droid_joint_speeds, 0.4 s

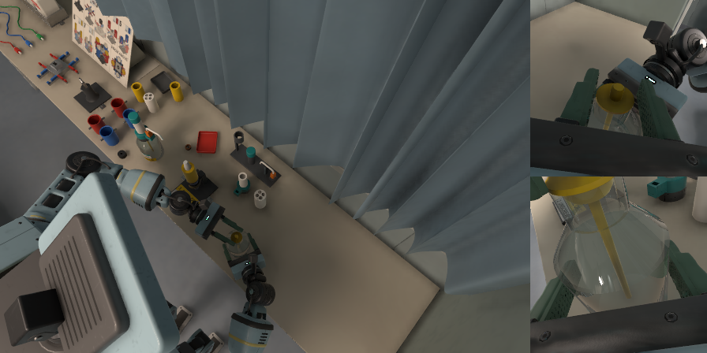R joints 9 15 -18 106 -112 50 -57, 418 -52 64, 44 83 -33, 88 -47 -1, 82. L joints 71 35 -93 103 -28 8 -92, 414 -55 161, 16 -96 -23, -99 -16 -1, 40. Torso joints 510. Base. Camera 219 -314 1282, 34 25 -91, 61 -79 1

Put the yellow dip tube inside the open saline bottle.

[0.00, 0.00, 0.00, 0.00, 0.00, 0.00, 0.00, 0.34, 0.08, 0.43, -0.06, 0.33, -0.02, 0.00, 0.08, 0.47, 0.000, 0.000, 0.000, 0.000]
